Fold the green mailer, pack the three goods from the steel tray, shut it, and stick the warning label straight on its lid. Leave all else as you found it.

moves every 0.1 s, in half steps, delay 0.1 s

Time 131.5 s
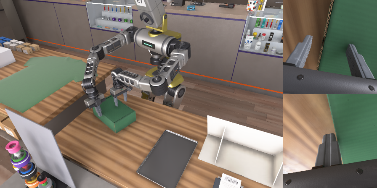C536 R426707483517597481574500567000e419641566 L460707507500600500426500433062e517647463

R449444588502502537500e449436582 L508450477
R454456605503504546500e456442593 L516460467
R456460612504504548540e468446588 L519468458
R455460613505502551540e478450586 L520474450
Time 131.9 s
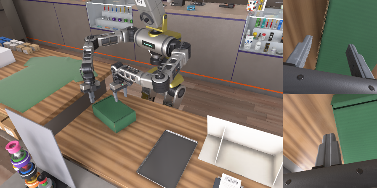C536 R415695502489598482573520566000e410628585 L462697502500600500426500433062e522642459

R453462613504502553540e485462582 L516476449
R451462612504504553540e491468579 L504476448497500501500
R449464613504504553539e496474583 L488478451
R445468612505502551500e501488581 L470482459497500503500
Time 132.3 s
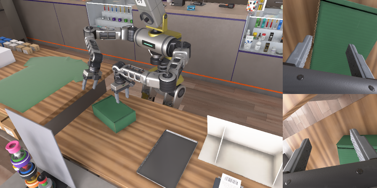C536 R405686527453587485561545565093e407621603 L464692491499600499426499433062e528639455

R441472611504504548500e504498589 L456484469497500503500
R435476609504504548500e509506594 L447486475496500505500
R432480607504504548500e515516595 L449488477496500505500
R428482606503504546500e525532609 L467492484
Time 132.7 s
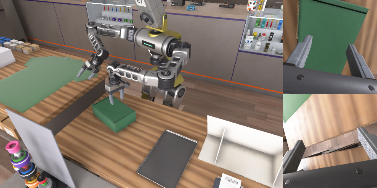C536 R392680551424564488542563566094e409622624 L455688484496600497426495433062e522637458

R427486603503502544500e537550615
R426486605503502546500e549552613
R430484600503504544500e558538598 L500500500
R455488565503502529500
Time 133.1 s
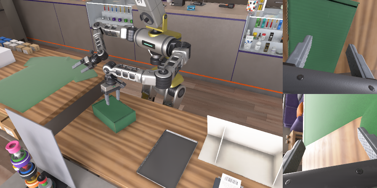C536 R376677573407536490521572566094e420632648 L452688482496600497426494433062e522637458

R483494524502500511500
R497498501
L500500500
B499500501
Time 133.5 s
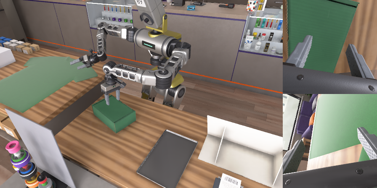C536 R372676579404528491515573567094e422633651 L452688482495600497426494433062e521637458

B497500506
L500500500 B493500515
B489500527
R501500498 B484499539
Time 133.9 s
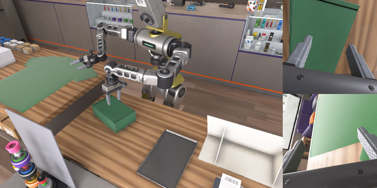C536 R373676575405528488513573567094e420633648 L456688481496600496428494431062e528637460

L503500499 B479499550
R501500498 B475499559
R503498499 B473498566
L502500501 B471498572
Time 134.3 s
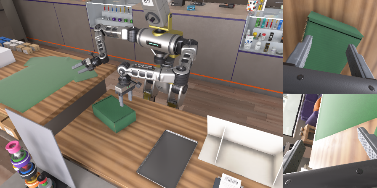C536 R381676557408528473502573568094e416633635 L478688478496600496440494420062e555637469

B469498576
B468498577
B468498577
B469498574
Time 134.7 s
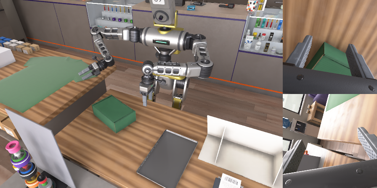C536 R398676534416528453487573567094e414633617 L511688479497600495460494408062e588637489

B471498570
B474498564
B477498557
B481499548
